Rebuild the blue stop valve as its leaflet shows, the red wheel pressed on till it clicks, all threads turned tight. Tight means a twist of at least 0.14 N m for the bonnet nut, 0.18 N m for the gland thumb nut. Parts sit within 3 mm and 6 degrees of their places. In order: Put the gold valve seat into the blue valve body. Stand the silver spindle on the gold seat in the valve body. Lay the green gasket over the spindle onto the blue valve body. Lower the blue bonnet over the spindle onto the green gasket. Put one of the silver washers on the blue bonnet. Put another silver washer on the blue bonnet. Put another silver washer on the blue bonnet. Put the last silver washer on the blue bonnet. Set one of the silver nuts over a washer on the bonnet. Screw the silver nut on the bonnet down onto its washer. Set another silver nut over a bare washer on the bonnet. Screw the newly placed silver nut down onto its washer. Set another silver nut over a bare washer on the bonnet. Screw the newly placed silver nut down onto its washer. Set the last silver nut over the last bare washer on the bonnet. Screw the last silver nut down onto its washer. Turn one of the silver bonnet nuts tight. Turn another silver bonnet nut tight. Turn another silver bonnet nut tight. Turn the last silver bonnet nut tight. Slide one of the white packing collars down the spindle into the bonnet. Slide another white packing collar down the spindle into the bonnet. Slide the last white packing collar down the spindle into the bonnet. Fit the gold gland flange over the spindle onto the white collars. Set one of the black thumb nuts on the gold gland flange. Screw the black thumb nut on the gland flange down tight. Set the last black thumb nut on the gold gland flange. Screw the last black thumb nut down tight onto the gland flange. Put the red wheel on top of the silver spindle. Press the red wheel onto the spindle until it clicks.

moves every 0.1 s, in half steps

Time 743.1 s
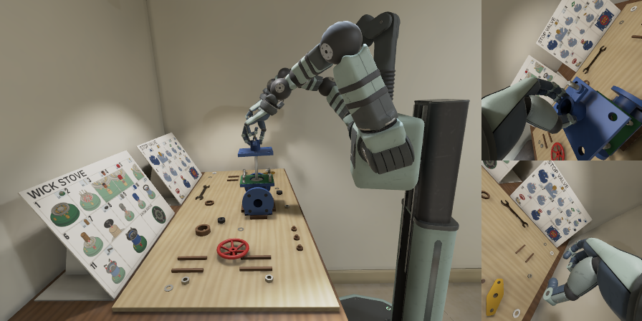C514 R517526563500600500401500512028t513512591i513567591m505537562r492534556e608488558 L509534468499600499599501484026t511480604i522441605m506442606r492469550e560468404

L503502497
L503502497
L503498497
hold
hold
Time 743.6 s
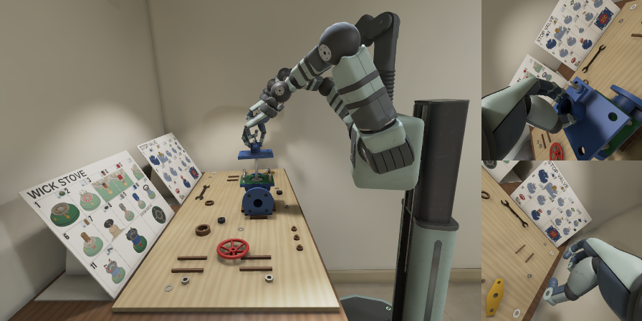C514 R517526563500600500401500512028t513512591i513567591m505537562r492534556e608488558 L509536468499600499599501484026t511480604i522441605m506442606r492469550e559469404

L503506497
L503520497
L503532497
L501534496
L501530496
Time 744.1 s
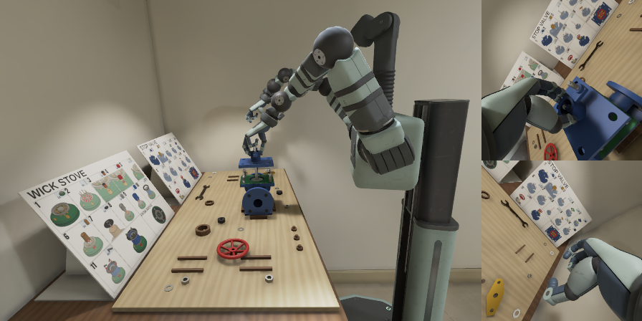C514 R517526563500600500401500512028t513512591i513567591m505537562r492534556e608488558 L509545468499600499599501484026t511480604i522441605m506442606r492469550e556470405

L503526497
L503518497
L503512497
L503502499
hold
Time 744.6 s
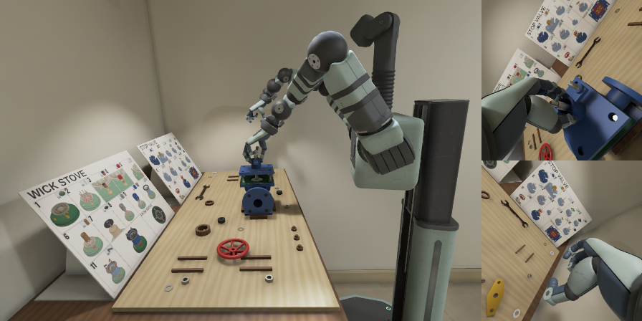C514 R517526563500600500401500512028t513512591i513567591m505537562r492534556e608488558 L509551468499600499599501484026t511480604i522441605m506442606r492469550e554472407

hold
hold
hold
L501492496
L501498496
L503502497
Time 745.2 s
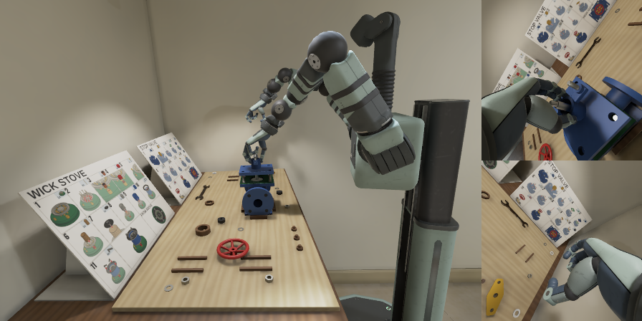C514 R518526563500600500401500512028t513512591i513567591m505537562r492534556e608488558 L509551468499600499599501484026t511480604i522441605m506442606r492469550e553472407

L503504497
L503502497
L503502497
L503502497502500501500
L503502497
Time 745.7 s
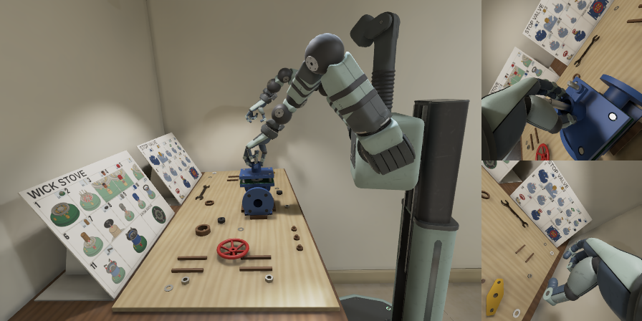C514 R517526563500600500401500512028t513512591i513567591m505537562r492534556e608488558 L509555468499600499599501484026t511480604i522441605m506442606r492469550e552473408

L501500496
L503502499
L503502499
L503502497
L503502497
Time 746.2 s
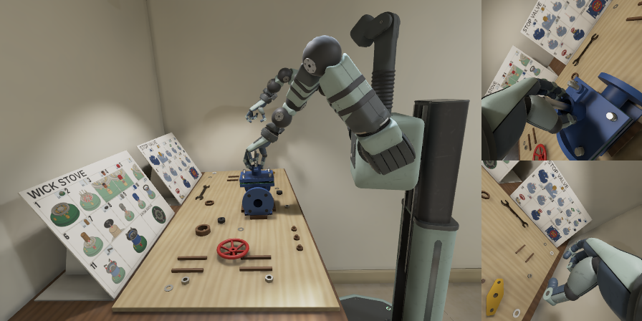C514 R517526563500600500401500512028t513512591i513567591m505537562r492534556e608488558 L509557468499600500599501484026t511480604i522441605m506442606r492469550e551474409

L503500497
hold
hold
L501498498t506464483i496520493m498520491
Lt501491498i499505499m500505499
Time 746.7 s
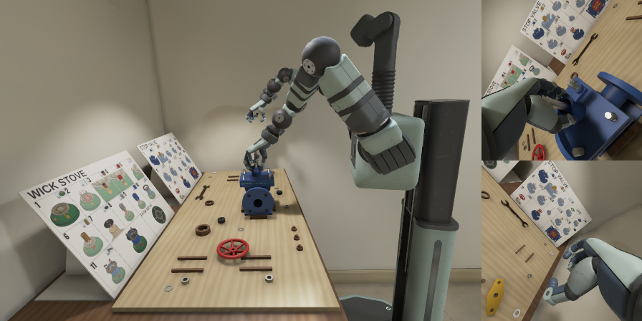C514 R518526563500600500401500512028t513512591i513567591m505537562r492534556e608488558 L509558468499600500599501484027t511481604i522441605m506442606r492469550e550474409

L501496496t500501500i500499500m500499500
Lm501499500
Li500499500m500499500
L503498497t500499500i500499500m500499500
Lt500502500i500496500m500497500
Lt501506499i499492500m500493499r500499502
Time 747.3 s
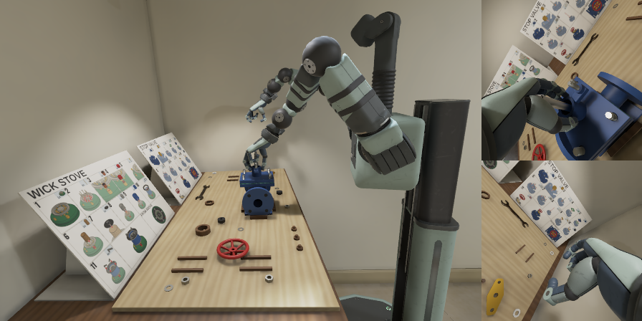C514 R518526563500600500401500512028t513512591i513567591m505537562r492534556e608488558 L509558468499600500599501484034t511484604i522437605m506438606r492469550e550474409

Lt501508500i498490500m499491499r500498503
Lt501508500i498490500m499490499r500498503
Lm499494500r500498503
Li499498500m500498500
L501498496i499501500
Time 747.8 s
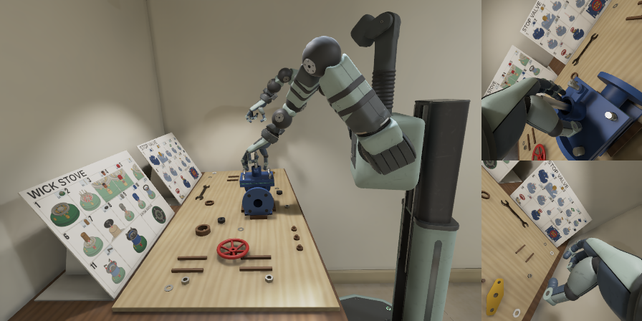C514 R518526563500600500401500512028t513512591i513567591m505537562r492534556e608488558 L509558468499600500599501484053t512493604i520426605m505428605r492467555e550474409

L502488490i500502500
L500476483i500502500
L501466477
L500462472
L501468477
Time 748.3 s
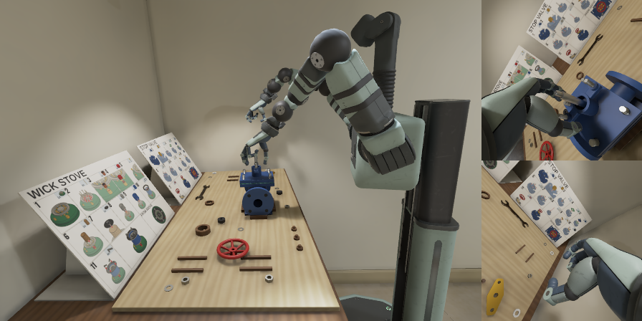C514 R518526563500600500401500512028t513512591i513567591m505537562r492534556e608488558 L509551463499600500599501484052t512493604i520428605m506428605r492467555e553472403

L500478483
hold
L501496496
hold
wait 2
Lt500502500i499497500m499504499
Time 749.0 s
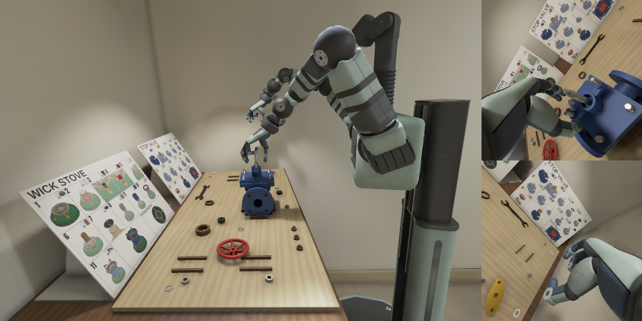C514 R518526563500600500401500512028t513512591i513567591m505537562r492534556e608488558 L509549462499600500599501484052t512493604i520428605m505428605r492467555e555471400

Lt500507501i497492501m499518491
Lt501513500i495486499m499529476
Lt501514499i494487498m500528464
Lt501511498i496491498m501517471
hold
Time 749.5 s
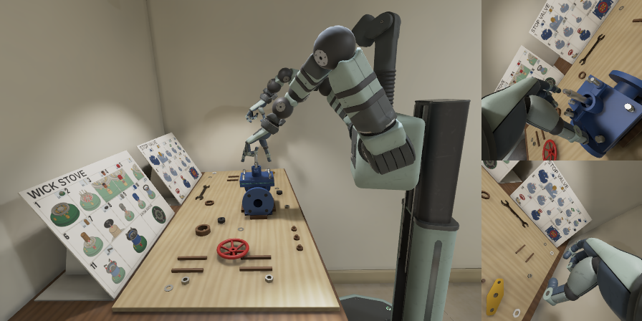C514 R518526563500600500401500512028t513512591i513567591m505537562r492534556e608488558 L509549462499600500599501484060t513509604i514411604m505463569r492467555e555471400

Li499499500m500502494
Lt500501500m500501495
L500500496t499494501i499502500m500500496
L497504490500506500500t500490499i500505501
L494512483500514500500t500488496i500507501
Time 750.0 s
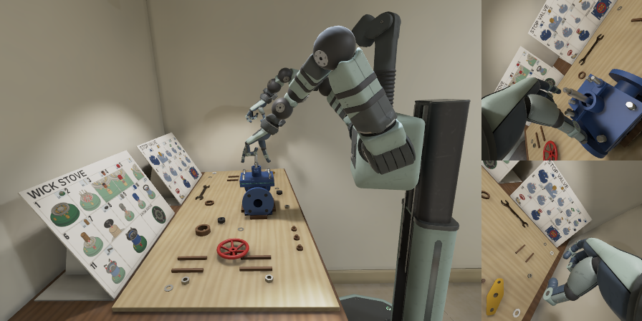C514 R518526563500600500401500512028t513512591i513567591m505537562r492534556e608488558 L509550461499600500598501481053t512505603i513415605m505463563r492467555e554472399

L487522469501524498500t500490494i500509496e471526448
L481532456501534498500i500510491
L476542445500542500500i500510488
L472546440500548500500i500509490
L472546440501552498500i501509495
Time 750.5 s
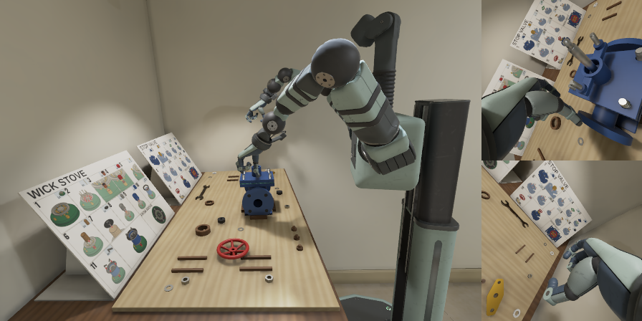C514 R518526563500600500401500512028t513512591i513567591m505537562r492534556e608488558 L502560448500600500584500446028t518488604i513431592m505463563r492467555e547483378

L474546442501554498500i501509498
L474544447500554500500t498506490i500503500
L477544450500552500500t499501488i500504500
L479540455500552500500t500495491i500502500
L481542460500552500500t501492494
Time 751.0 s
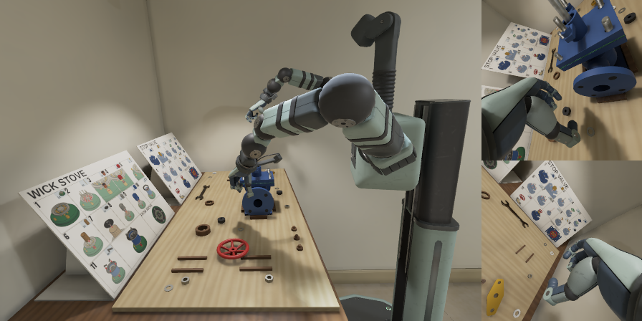C514 R518526562500600500401500512028t513512591i513567591m505537562r492534556e608488558 L495572434500600500549500413027t513491592i514439592m505463563r492467555e545500359

L484558465500548500500t501490497
L487572469500542500500t500498500i501504499
L491568479499532502500t500489498i502513495m500500498r500499499e474534507
L498554488499522502500t500500499i500499500m501500500r500500501
L501540492500512500500t501498499i500497501r500500501
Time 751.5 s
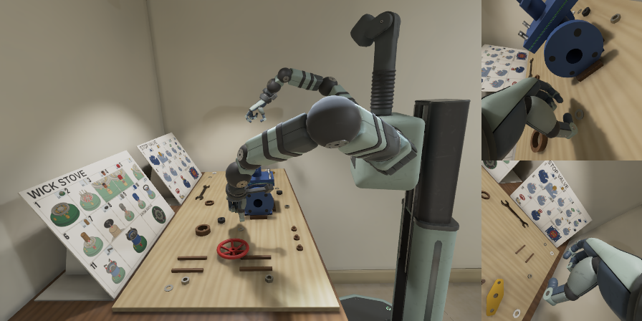C514 R517526562500600500401500512028t513512591i513567591m505537562r492534556e608487558 L492589428500600500520500402015t513482590i515444590m505464562r492466555e540509359

L501530492i499493502m500500501
L502516494
L501504498
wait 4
L502498501
hold
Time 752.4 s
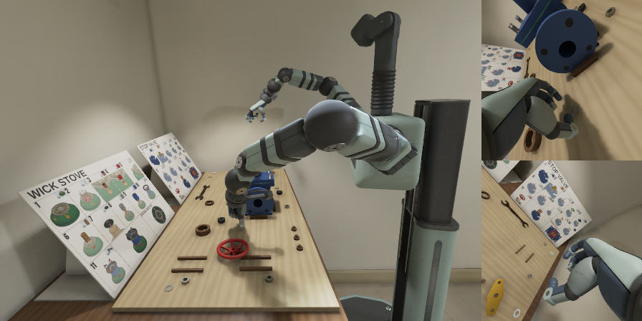C514 R518526562500600500401500512028t513512591i513567591m505537562r492534556e608487558 L491592427500600500519500402018t514482590i514440591m505464562r492466556e538511359

hold
L502498501
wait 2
L501514498
L500528496502500501500
L499526497
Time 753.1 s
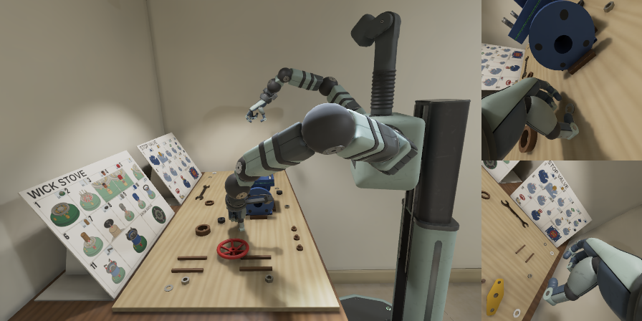C514 R518526562500600500401500512028t513512591i513567591m505537562r492534556e608487558 L491596427500600500519500402018t514482590i514440591m505464562r492466556e537512360

L501518498
L503510499
hold
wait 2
L502498501t500499500i500501500
Lt500496501i500504501
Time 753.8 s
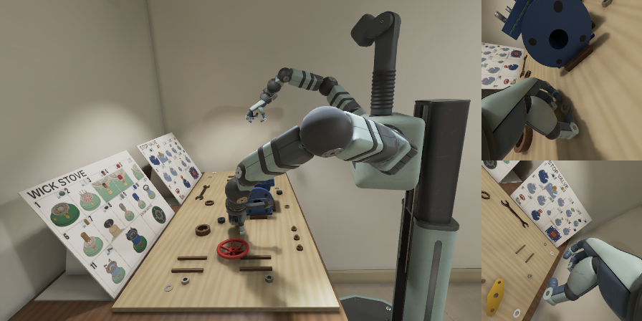C514 R518526562500600500401500512028t513512591i513567591m505537562r492534556e608487558 L491598427500600500519500402017t514481590i514440591m505464562r492466556e537513360

hold
Lt500496500i500505500
Li501505500
Lt501498500i501505500
Lt501498500i501505500
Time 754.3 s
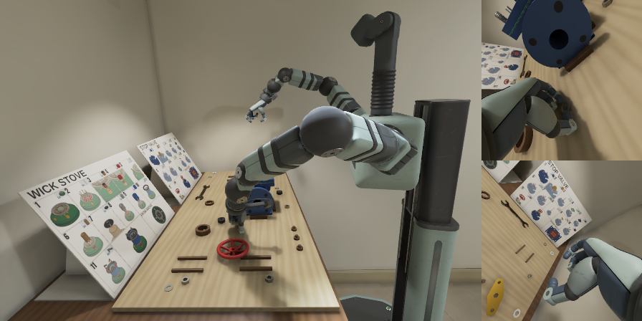C514 R518526562500600500401500512028t513512591i513567591m505537562r492534556e608487558 L491598427500600501519500402009t515477591i515447592m505464562r492466556e537513360

Lt500497500i500505500
Lt500497500i500505500
Lt500501499i500501499
Lt500498498i501503498m500500499r500500499
L503502499t500496498i501504498m500500497r500500497
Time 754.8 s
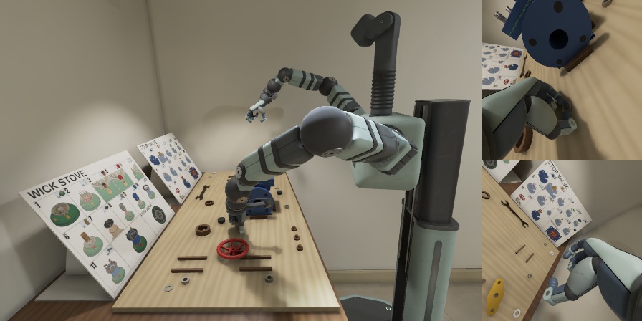C514 R518526562500600500401500512028t513512591i513567591m505537562r492534556e608488558 L491598427500600500519500402007t515476590i515450592m505464562r492466555e537513360

hold
L503502499m500500497
Lm500500497r500500498
Lr500500498
hold
Lm500500497r500500498
hold
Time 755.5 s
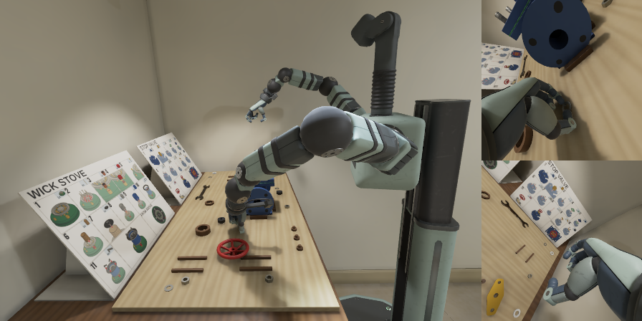C514 R518526562500600500401500512028t513512591i513567591m505537562r492534556e608488558 L491598427500600501519501402007t515476591i515449592m505463556r492466550e537513360

L503500499
L503486499m500499499r500499499
L503468499
L508454501499502502500
L518446503499506502500
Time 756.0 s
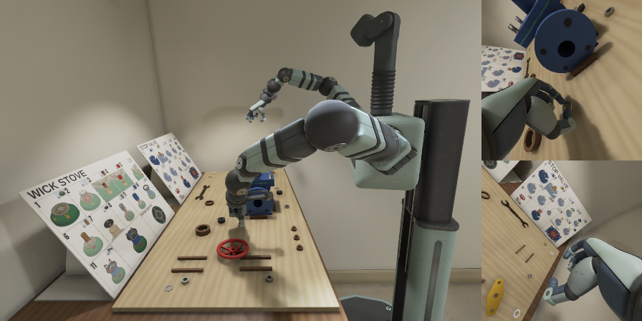C514 R517526562500600500401500512028t513512591i513567591m505537562r492534556e608487558 L492591427499600500518500402007t515476591i515449592m505462554r492465549e539511359

L545444507500518500500i501505497r500499499
L572442509501530498500
L590434517500540500500
L594428529500546500500
L579424551498550499500e504458527
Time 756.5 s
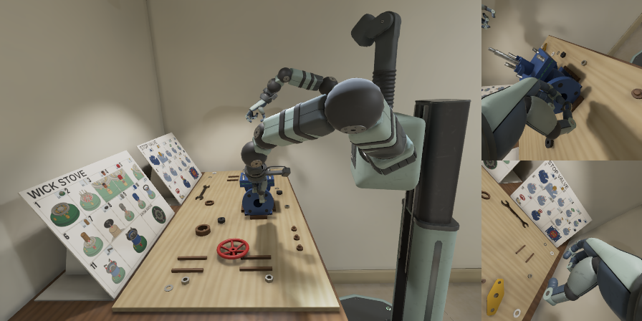C514 R518526562500600500401500512028t513512591i513567591m505537562r492534556e608487558 L513574433499600500484500401007t515476591i515449592m505462554r492464548e546502356

L557420572498550499500
L531426590499548497500
L514434596501544498500
L509454585501534498500
L508476568500524500500
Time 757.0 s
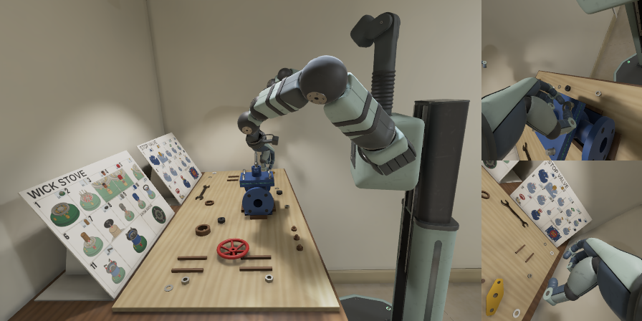C514 R517527563500600500401500512028t513512591i513567591m505537562r492534556e608488558 L519557456500600499448499415007t515476591i515449592m505462554r492464548e541490376

L506502543502514501500
L507518524
L505516509
hold
hold
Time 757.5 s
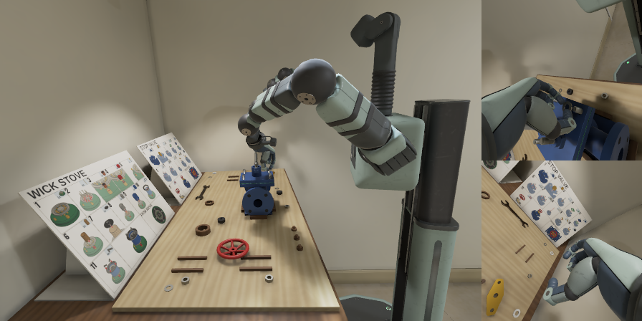C514 R518526563500600500401500512028t513512591i513567591m505537562r492534556e608488558 L520560461500600500444500417007t515476591i515449592m505462554r492464548e538490383

L501498498
hold
L502502494
L502504490
L502504490
L503504493
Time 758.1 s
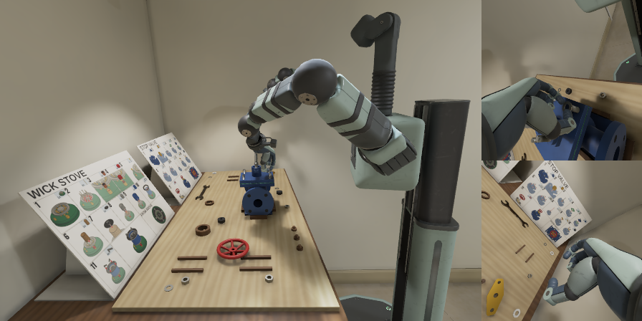C514 R518526563500600500401500512028t513512591i513567591m505537562r492534556e608488558 L520561460500600500444500417007t515476591i515449592m505462554r492464548e538491382

L504506495
L503506497
L503508499
L501510498
hold
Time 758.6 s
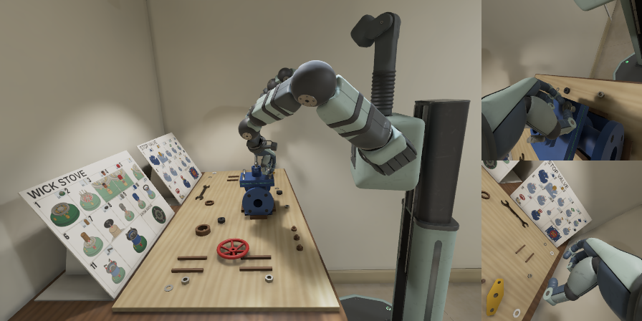C514 R518526563500600500401500512028t513512591i513567591m505537562r492534556e608488558 L520563460500600500444500417007t515476591i515449592m505462554r492464548e537491381

L503502499
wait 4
L501500498
hold
hold
hold
L501500498t500498499i500502499
L501502498t500499500i500501500
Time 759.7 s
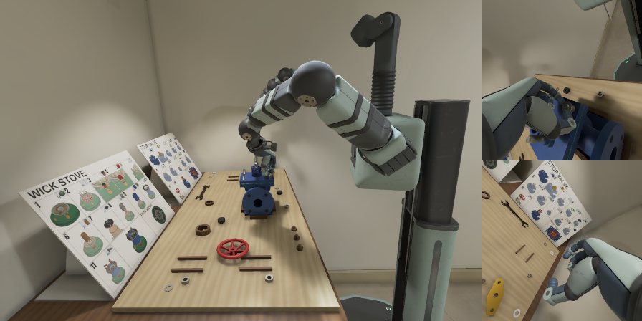C514 R518526563500600500401500512028t513512591i513567591m505537562r492534556e608488558 L520563460500600500444500417007t515476591i515449592m505462554r492464548e537491382

L501504496t500501500i500499500
hold
Lt500502500i500498500
L503500499t500502500i500498500
Lt499505500i499493500m500501504r500501503
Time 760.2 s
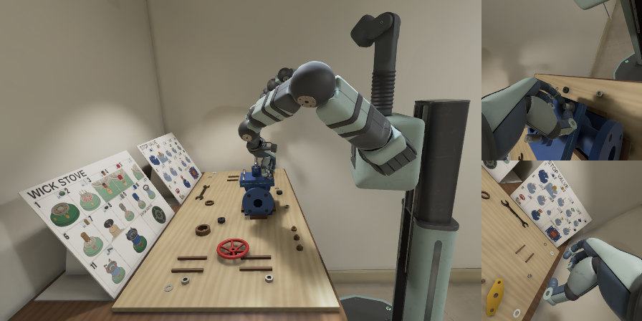C514 R518526563500600500401500512028t513512591i513567591m505537562r492534556e608488558 L520564459500600500444500417010t515477591i515447592m505462554r492464548e537492381

Lm500501506r500501505
Lt499503500m500501506
L503496497t500499500m500500504r500501504
L504482489t500501500i500498500m500500503
L506464479500498500500
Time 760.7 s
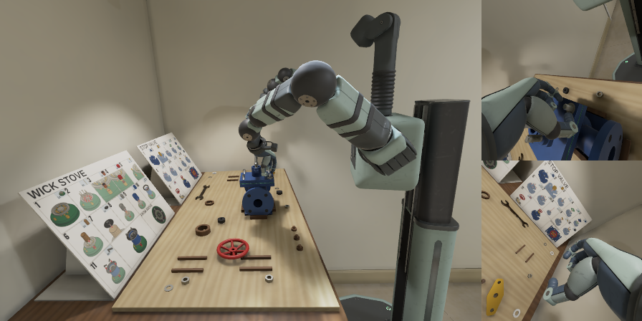C514 R518526563500600500401500512028t513512591i513567591m505537562r492534556e608488558 L520563459500600500444500417016t514481591i514441592m505464561r492466554e538491381

L504446478500488500500r500500501
L497438480500478500500e523490468
L473458459500468500500e521502457
L449490433500458500500e519516447
L433518415500452500500
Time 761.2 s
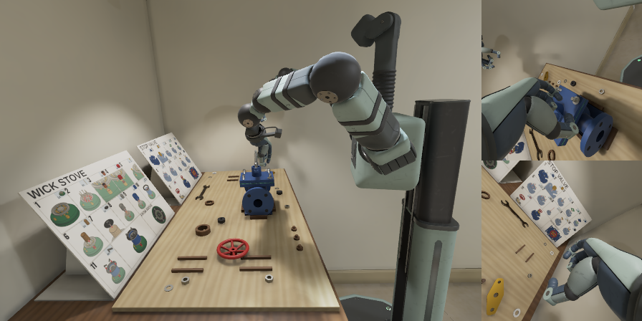C514 R518526563500600500401500512028t513512591i513567591m505537562r492534556e608488558 L515552448500600500466500406018t514482591i514440592m505464562r492466555e545491369

L427534407500452500500
L426540404499452502500
L427542407497454501500
L429542407497456501500
L427542407499456502500
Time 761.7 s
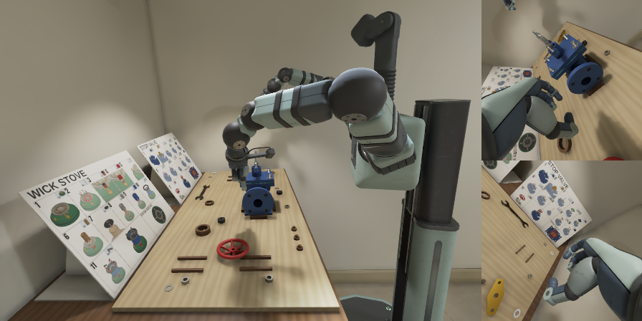C514 R518526562500600500401500512028t513512591i513567591m505537562r492534556e608488558 L494563422500600500510500401018t514482591i514440592m505464562r492466555e548499356

L426540406500456500500
L427542407500454500500e494536483
L427542408499454502500e490536487
L427542408497456501500e487530495
L427540407497456501500
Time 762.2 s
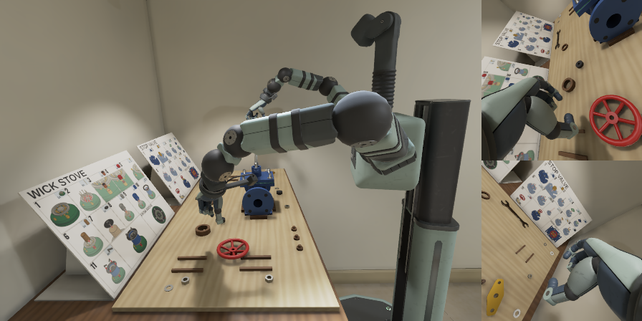C514 R518526562500600500401500512028t513512591i513567591m505537562r492534556e608488558 L473575396500600500551500414018t514482591i514440592m505464562r492466555e547509351

L427540407499454502500
L428540409499456502500
L431538414499458502500
L442536430499466502500
L455534446499476502500
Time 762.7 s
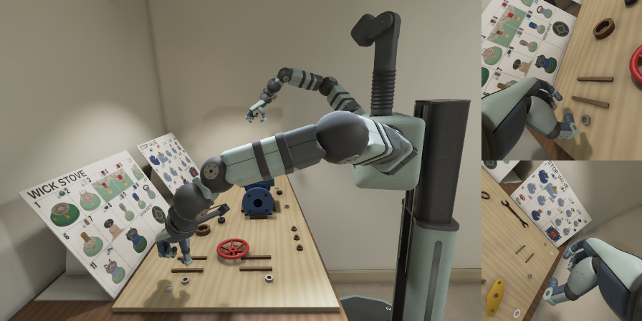C514 R517526562500600500401500512028t513512591i513567591m505537562r492534556e608488558 L454586372501600500580500440018t514482591i514440592m505464562r492466555e540516355

L470530467499488502500
L486526481
L494514493
hold
hold
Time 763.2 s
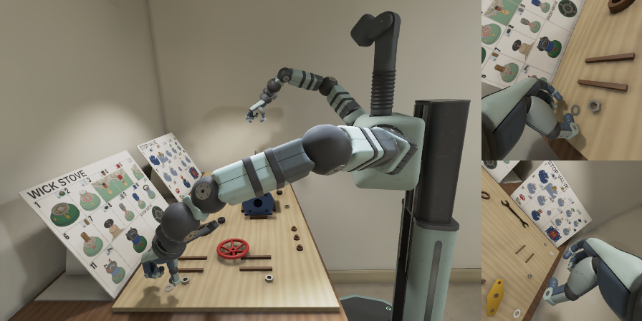C514 R517526562500600500401500512028t513512591i513567591m505537562r492534556e608487558 L449592367500600500583500444018t514482591i514440592m505464562r492466555e536521358

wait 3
L504498501
hold
hold
L506512502
L506526500
L504526500
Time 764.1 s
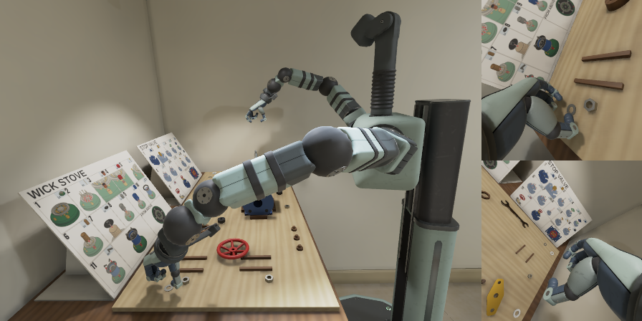C514 R518526562500600500401500512028t513512591i513567591m505537562r492534556e608488558 L450595367500600500583500444018t514482591i514440592m505464562r492466555e536522358

L502518501
L504508501
hold
hold
hold
L502498501
